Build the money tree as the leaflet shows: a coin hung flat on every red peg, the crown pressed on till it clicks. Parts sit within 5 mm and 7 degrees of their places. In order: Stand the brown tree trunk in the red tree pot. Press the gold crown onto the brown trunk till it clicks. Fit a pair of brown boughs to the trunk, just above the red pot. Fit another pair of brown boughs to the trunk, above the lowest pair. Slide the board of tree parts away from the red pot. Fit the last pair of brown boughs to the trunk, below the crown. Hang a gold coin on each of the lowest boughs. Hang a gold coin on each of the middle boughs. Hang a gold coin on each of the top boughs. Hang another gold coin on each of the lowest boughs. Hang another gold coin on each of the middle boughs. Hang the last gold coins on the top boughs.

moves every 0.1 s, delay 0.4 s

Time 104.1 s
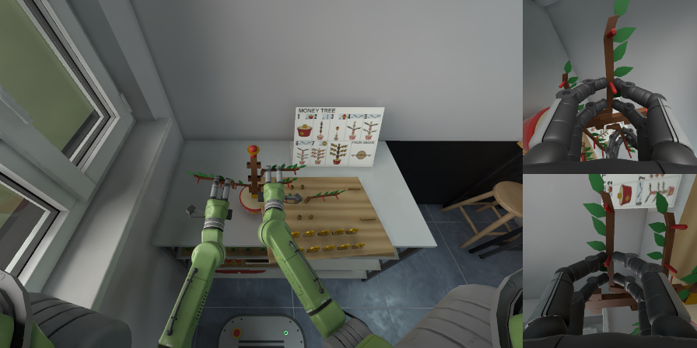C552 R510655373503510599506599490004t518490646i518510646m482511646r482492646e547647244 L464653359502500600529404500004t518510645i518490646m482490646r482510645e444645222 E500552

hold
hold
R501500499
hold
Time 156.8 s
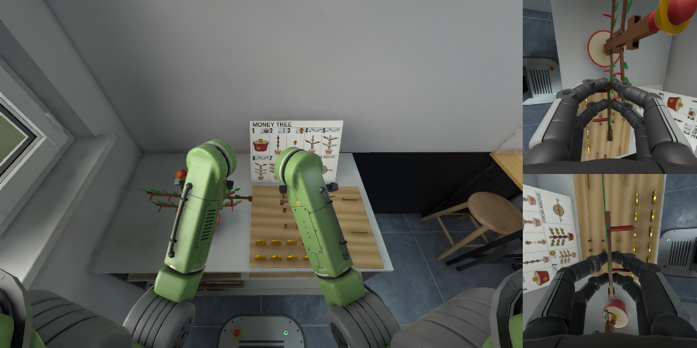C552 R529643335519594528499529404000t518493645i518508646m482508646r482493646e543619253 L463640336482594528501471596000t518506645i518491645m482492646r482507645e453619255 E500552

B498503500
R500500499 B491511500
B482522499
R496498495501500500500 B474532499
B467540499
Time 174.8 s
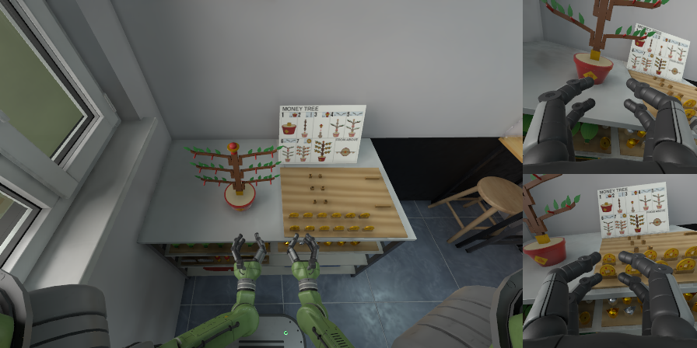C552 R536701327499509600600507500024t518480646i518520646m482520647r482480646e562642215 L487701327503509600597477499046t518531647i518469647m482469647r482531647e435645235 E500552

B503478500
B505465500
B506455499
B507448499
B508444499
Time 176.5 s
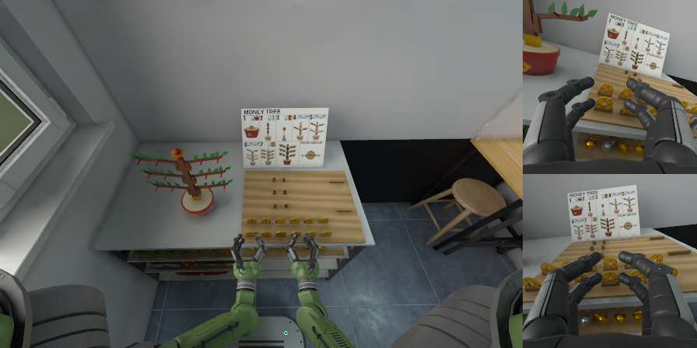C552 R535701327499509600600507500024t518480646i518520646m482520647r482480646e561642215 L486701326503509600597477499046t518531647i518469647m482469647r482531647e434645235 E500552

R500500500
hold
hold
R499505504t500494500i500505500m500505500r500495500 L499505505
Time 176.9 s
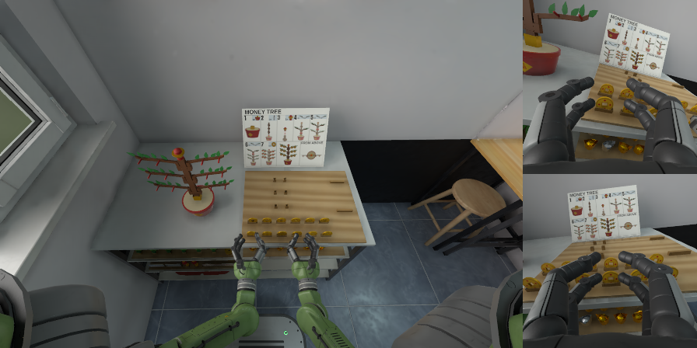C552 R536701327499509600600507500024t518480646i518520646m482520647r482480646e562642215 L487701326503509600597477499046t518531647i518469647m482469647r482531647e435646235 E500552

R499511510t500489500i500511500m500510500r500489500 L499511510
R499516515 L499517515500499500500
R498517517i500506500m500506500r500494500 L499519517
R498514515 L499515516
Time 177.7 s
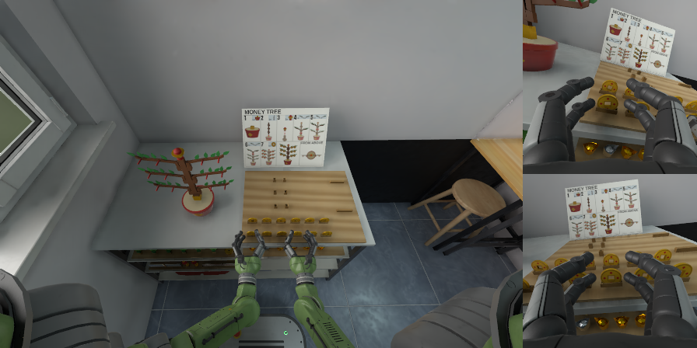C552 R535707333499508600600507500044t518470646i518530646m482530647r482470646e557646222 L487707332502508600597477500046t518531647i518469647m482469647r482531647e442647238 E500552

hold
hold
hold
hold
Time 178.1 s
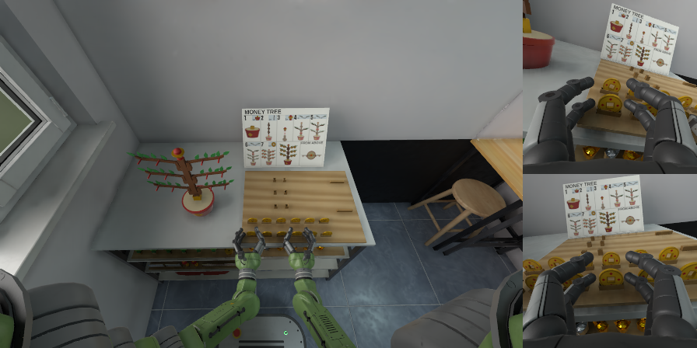C552 R535710337499508600600507500045t518470646i518530646m482530647r482470646e554647227 L487711337502508600597477500046t518531647i518469647m482469647r482531647e447648241 E500552

Rt500502500i500497500m500497500r500502500 L500499499t500497500i500503500m500503500r500497500
Rt500504500i500495500m500495500r500505500 L501499499t500495500i500505500m500505500r500495500
Rt500504500 Lt500495500i500505500m500505500r500495500
R500499499t500503500i500495499m500494499r500505499 L501498500t500495499i500506499m500506499r500493499
R500494500t500512497i500483495m500482494r500518495 L500494500t500488496i500517495m500517495r500482494
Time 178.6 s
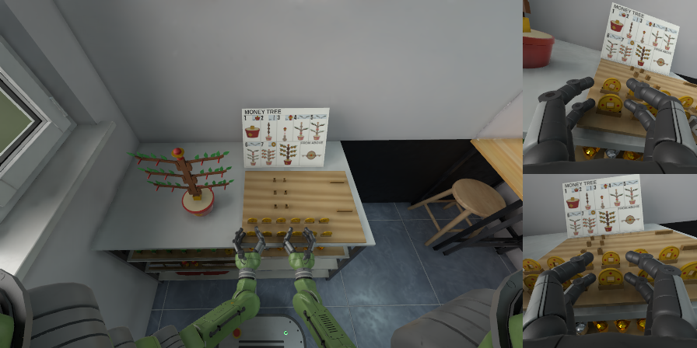C552 R535711337499509600600507500045t518470646i518530646m482530647r482470646e553647227 L487711337502509600597477500046t518531647i518469647m482469647r482531647e447648241 E500552

R500489499t500520493i500472489m500470488r500529489 L500489499t501500500i500501500m500502500r500498500
R499483498t500516494i500477491m500472489 L499483497500500501500t500503501i500496501
R497478498501500498500t500490504i500514505m500500501r500501501 L497478497501500502500t500506502
R490474503501499494500m500501501 L490474502501500507500i500496501m500503500
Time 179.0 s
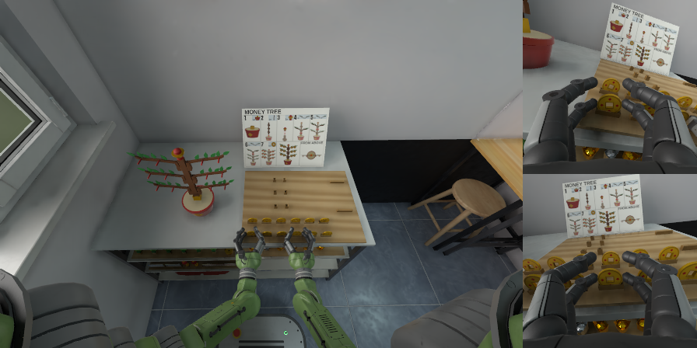C552 R535710337499509600600507500034t518475646i518524646m482526647r482473646e553647227 L487710337502509600597477500032t518524646i518476646m482474646r482526647e447648241 E500552

R481472509501499491500t500487504 L483471508501500511500
R478474511501499489500 L480472511502501512500r500497499
R479477510501499490500t500499500 L481476510502501511500m500503499
R484483508501499492500m500498500r500503499 L485483507501500509500m500504499r500496499
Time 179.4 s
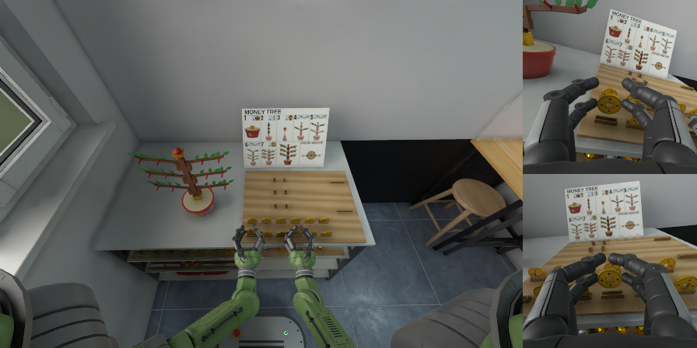C552 R535703337499509600600505500014t518483645i518512643m482526647r482473647e556646222 L486703337502509600598480500033t518525646i518476646m482473647r482527647e442647237 E500552

R490489505500499495500 L491488504501500506500
R495494502m500497499r500503499 L496493502r500496499
Rr500503499 Lm500504499
R500500499m500496499
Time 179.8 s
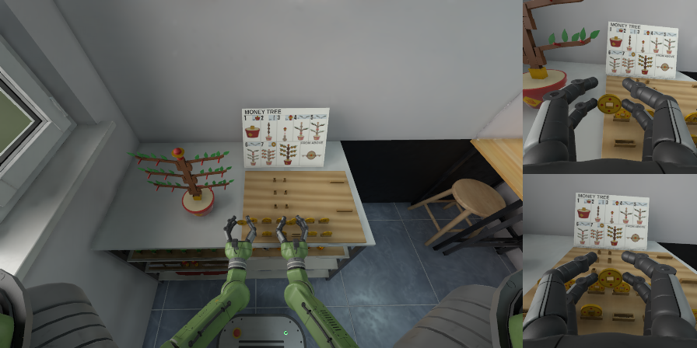C552 R526692341499507600600491502034t518475647i518525647m482527647r482473647e559645223 L478692341501508600600496499034t518525647i518475646m482474647r482527647e438644229 E500552

Rm500496499r500504499 Lm500505499r500495499
hold
Rm500495499
B498503500
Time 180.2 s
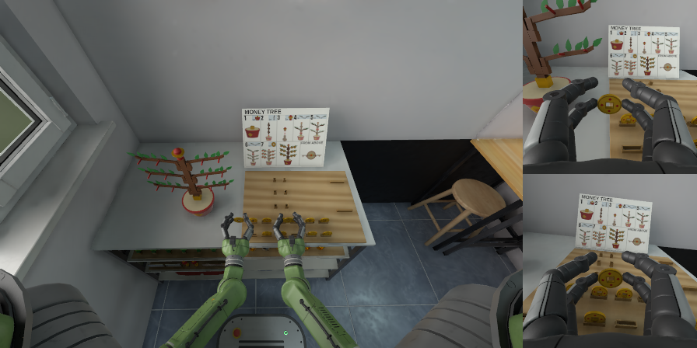C552 R524690342499508600599488502034t518475647i518525647m482527647r482474647e559645224 L477689342501507600600500499034t518525647i518475646m482474647r482526647e437644227 E500552

Lr500494498 B493510500
Rm500495499 Lm500506498 B485521500
Rm500494499r500505499 B477532499
B470542499
Lr500494499 B466548500
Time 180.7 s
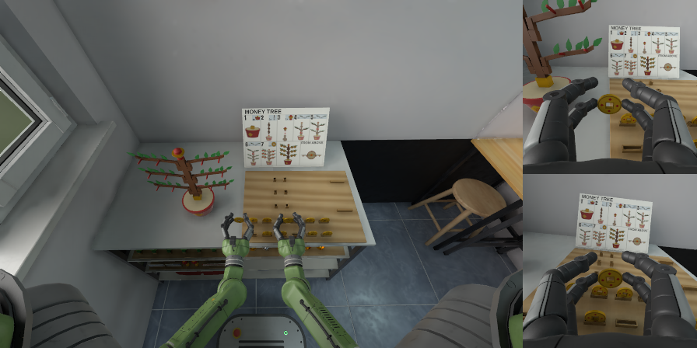C552 R524690342498508600599488502034t518475647i518525647m482527647r482474647e559645224 L477689342501507600600500499034t518525647i518475646m482474647r482526647e437644227 E500552

Lm500506499 B464551500
Rm500494498 Lr500493499 B464550499
Rr500506499 B466547499
Lm500507499 B470541500
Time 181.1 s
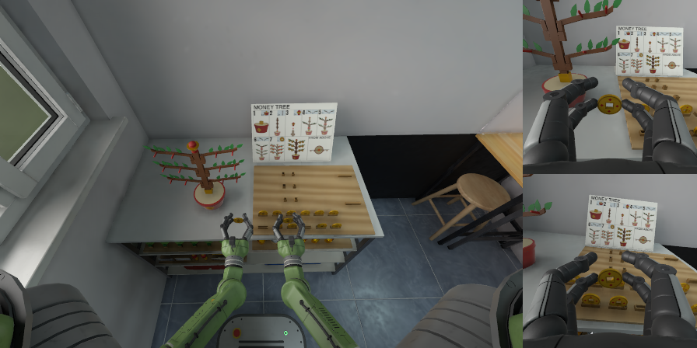C552 R523690341498508600599488503034t518475647i518525647m482526647r482474647e561644225 L476689341501507600600500499034t518525647i518475646m482474646r482526646e438644228 E500552

Rm500494499 B477532500
R503501501500500500500r500507498 B484522500
R503501502 Lr500493498 B492512500
Rm500493498 L503501503m500508498
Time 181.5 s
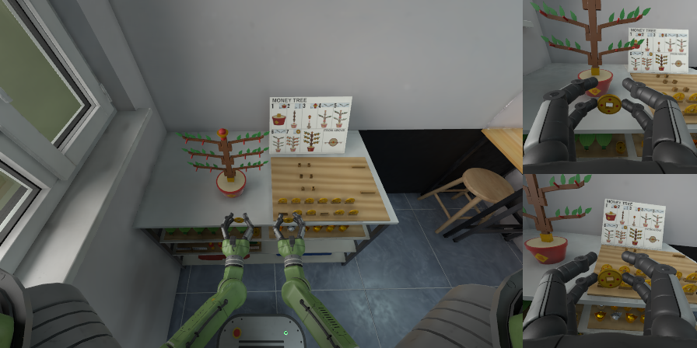C552 R525690343499508600599487502034t518475647i518525647m482526646r482474647e563645226 L477689342501507600600500499034t518525647i518475646m482474647r482526647e441644230 E500552

hold
Lr500492498
R500500500r500507498
hold
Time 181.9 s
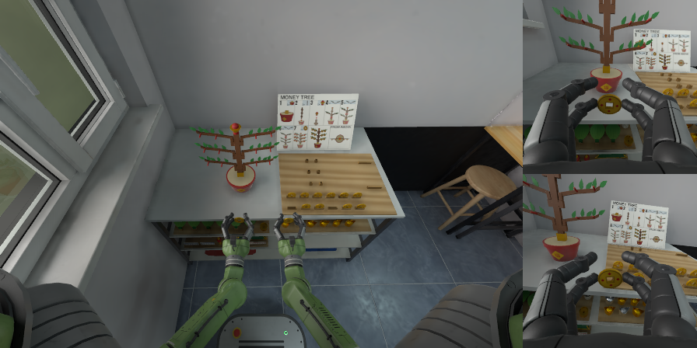C552 R525690343499507600599487502034t518475647i518525647m482526647r482474647e561645226 L478689343501506600600500499034t518525647i518475646m482474647r482526647e439644229 E500552

Lm500509498
Rm500492499
Rr500508499
hold
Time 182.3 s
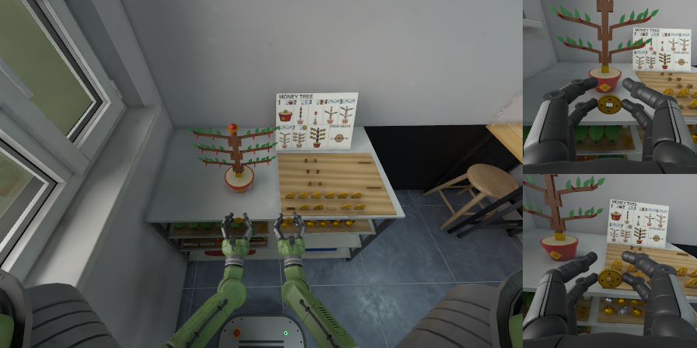C552 R524690342499508600599487502034t518475647i518525647m482526646r482474647e558645224 L476689342501507600600500499034t518525647i518475646m482474647r482526647e437644227 E500552

Rm500492498 Lm500509497
hold
Lr500491498
Rr500509498
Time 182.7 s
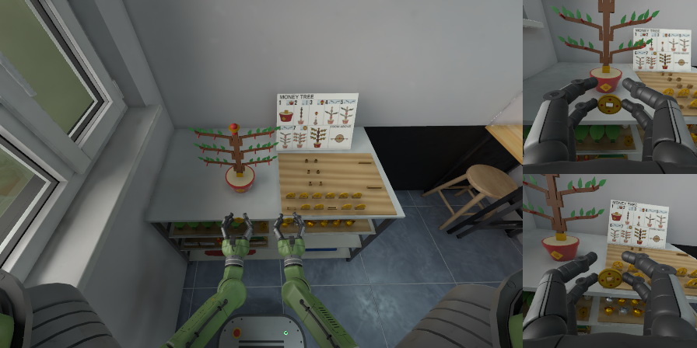C552 R524690342499507600599487502034t518475647i518525647m482526647r482474646e560645224 L477689342501507600600500499034t518525647i518475646m482474647r482526647e438644227 E500552

R498499502500500499500 L498499502500500501500m500509498
R494497507500500497500m500492497r500509497 L494497506500500503500
R489495514501499495500 L490494513501500506500
R483492521501499492500m500491497 L484492520501500510500
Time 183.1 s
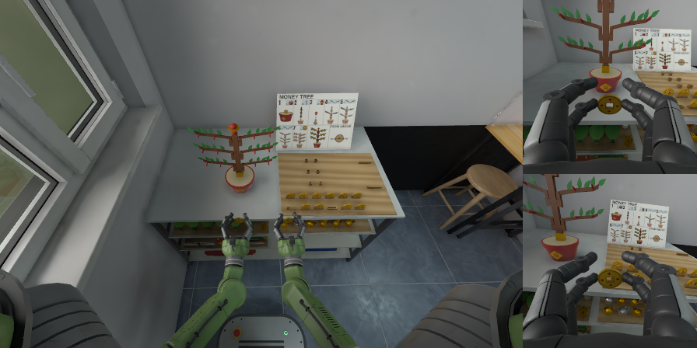C552 R524690342499508600599487502034t518475647i518525647m482526647r482474647e559645224 L477689342501507600600500499034t518525647i518475646m482474646r482526647e437644227 E500552

R476490528501499488500m500491498 L478489528501500513500r500490498
R470487535501499485500r500509498 L473485535501500516500m500510498
R467486540500499483500 L469484539502500519500
R464484544500499483500 L466483542502499521500
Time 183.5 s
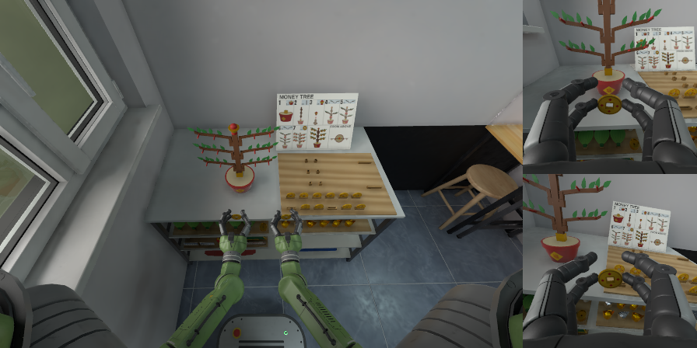C552 R521689347498507600598482503034t518475647i518525647m482526646r482474647e558645227 L474688346501506600600507499034t518525647i518475646m482474646r482526647e439644227 E500552

R464485543501499483500m500490498 L465483542501499520500
R466485541501499483500 L467483541501499519500
R470487536500499484500 L470485536501499518500
R474488530500499487500r500510498 L475487529501499515500r500489498
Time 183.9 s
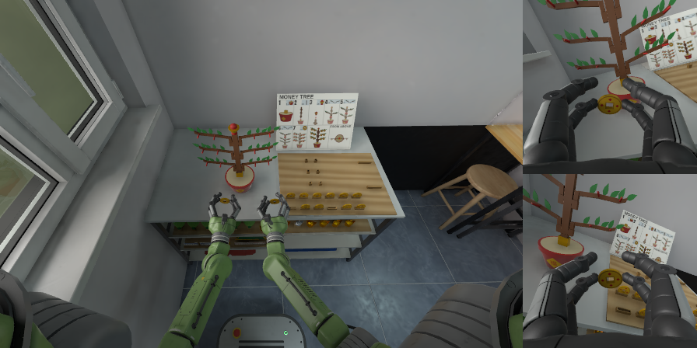C552 R508683362499506600592460503034t518475647i518525647m482526646r482474646e550647240 L462682361500504600595532499034t518525647i518475646m482474647r482526647e446645230 E500552

R481490521500499491500 L481489521500499511500r500489497
R488493514500499494500m500490498 L488492514500499508500
R493496508500499496500 L493494508
L498497502500500502500
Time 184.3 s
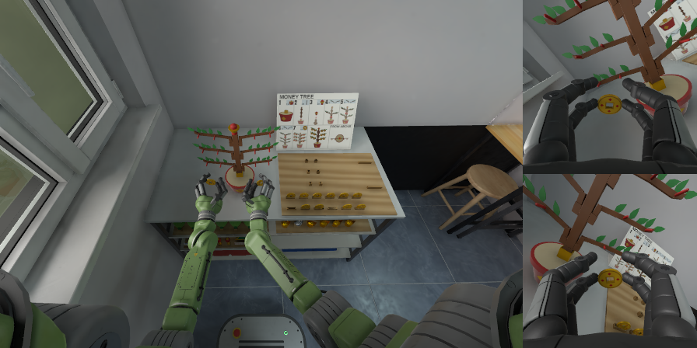C552 R494678379499504600579439503034t518475647i518525647m482526647r482474647e537644257 L449675378498501600583556501034t518525647i518475646m482474647r482526647e449647242 E500552

Lm500511497
Rm500489497r500510497
hold
hold
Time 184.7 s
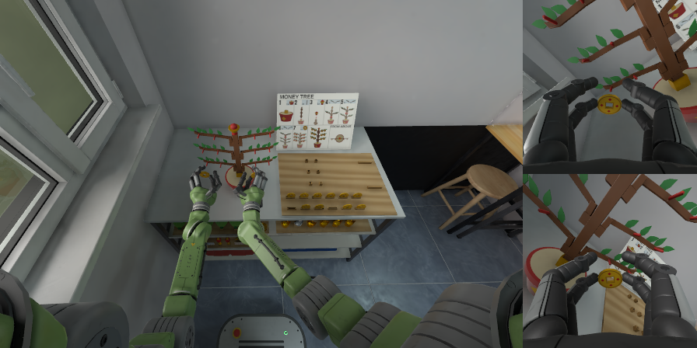C552 R489675385498504600574432504034t518475647i518525647m482526647r482474647e532642265 L444673384497501600577564502034t518525647i518475646m482474647r482525647e449647248 E500552

hold
R501499498 L501499499
Rr500511497 L502498499m500512497
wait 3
R501499506500500502500 L500500505501500499500
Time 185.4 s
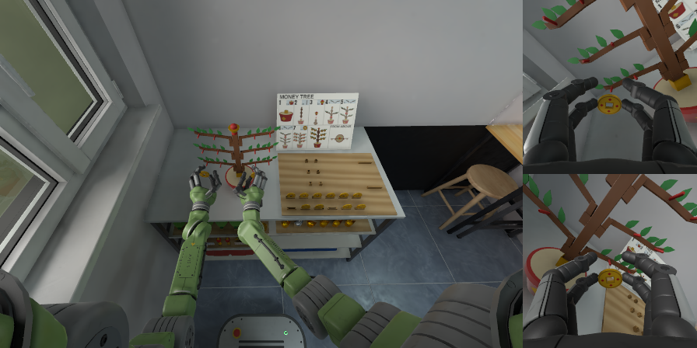C552 R489675385498504600574432504034t518475647i518525647m482526647r482474647e532642265 L444673384497501600577564502034t518525647i518475646m482474647r482525647e449647248 E500552

R501500514501500503500 L500501512
R501500521501501504500m500488497 L500501519501500499500
R501500523501501505500 L500502522501500499500r500489496
R500500519501500504500 L500502518501500499500
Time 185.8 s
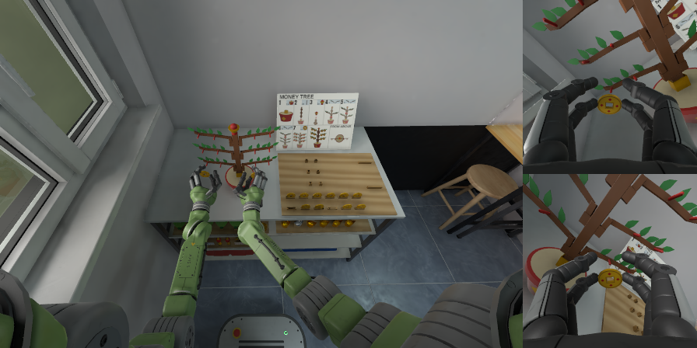C552 R489675385498504600574433504034t518475647i518525647m482526647r482474647e532642265 L444672384497501600577564502034t518525647i518475646m482474647r482525647e449647248 E500552

R500500512 L500500512
R501499508500500501500 L500499507m500513496r500489497
R501499507 L500499507
R501501506 L501501506500500500500
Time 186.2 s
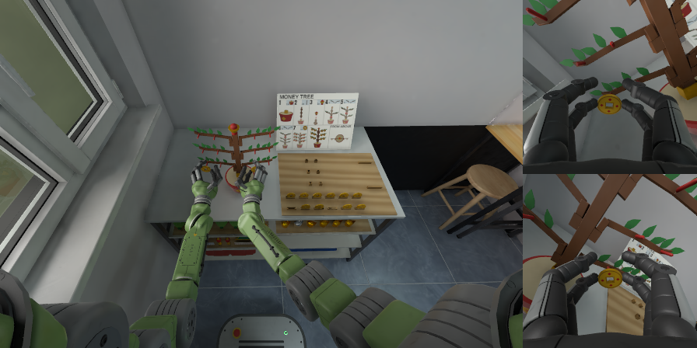C552 R489675393499502600578437502034t518475647i518525647m482526647r482474647e528639272 L444673391497499600578563503034t518525647i518475646m482474647r482525647e449646256 E500552

R500501506r500512497 L501501506
L501501503
R500499501m500488496 L501499501
hold
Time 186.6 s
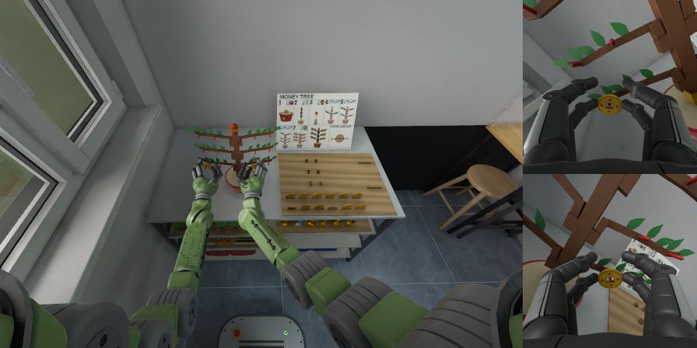C552 R489676398499501600579438502034t518475647i518525647m482526647r482474647e526637278 L444674396497499600578563503034t518525647i518475646m482475647r482525646e448645262 E500552

hold
Lr500488498
Rm500488497 Lm500513497
Rt500498500i500502500m500489497r500510497 Lt500502500i500498500m500511497r500490498
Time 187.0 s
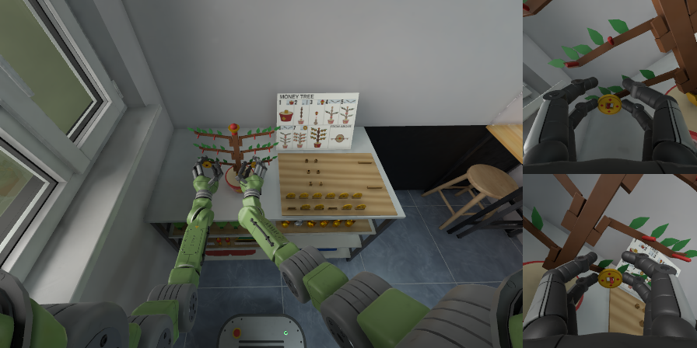C552 R489676399499502600579438502034t518475647i518525647m482526647r482474647e525635280 L444674398497499600578563503034t518525647i518475646m482475646r482526646e448645264 E500552

Rt500493500i500507500m500496498r500504498 Lt500507500i500493500m500504498r500495498
Rm500497498r500503498 Li500493500m500503498r500496498
Rm500498498r500502498 Lm500502498r500497498
Rm500499499r500501499 Lm500501499r500498498
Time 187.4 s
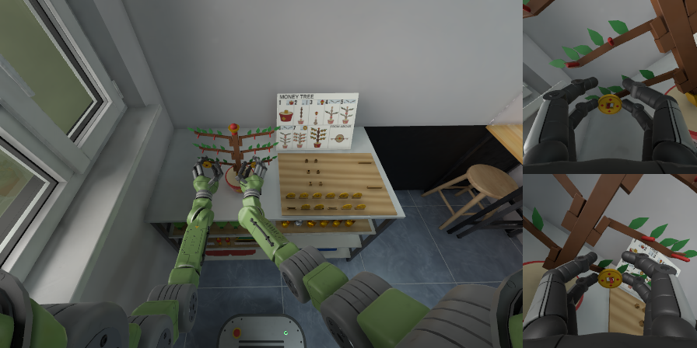C552 R489676399499502600579438502034t518475647i518525647m482525646r482474647e525635280 L444674398497499600578563503034t518525647i518475646m482475646r482526647e448645264 E500552

Rm500500499 Lm500500499r500499499
Rm500501500r500499500 Lm500499500r500500499
Rm500502501 Lm500499500r500502500
Rm500502501r500498501 Lm500498501r500502500
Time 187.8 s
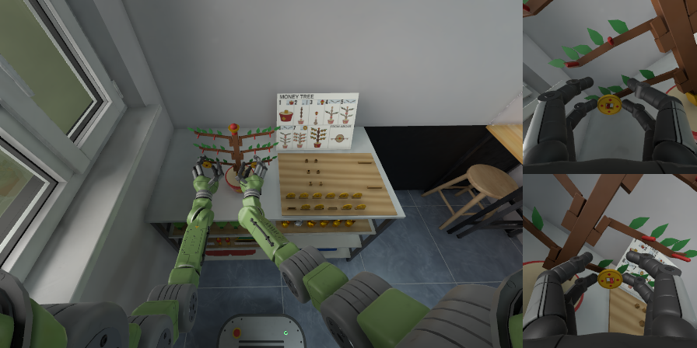C552 R489676399499502600579438502048t518468647i518532647m482526645r482473645e525635280 L444674398497499600578563503047t518532647i518468647m482474645r482527646e448645264 E500552

Rm500503501r500497501 Lm500497501r500503501
Rm500503501r500496501 Lm500496501r500504501
Rm500503501
hold
